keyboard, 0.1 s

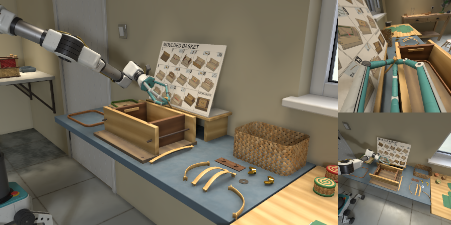R -12 332 1302, 59 38 -71, -77 52 -37, 0, tips 0 -8 199, 4 4 199, -4 4 199. Base. Camera 483, 0 28 96, 100 0 0

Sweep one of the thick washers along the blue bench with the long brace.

> r2 k1 j1 z5
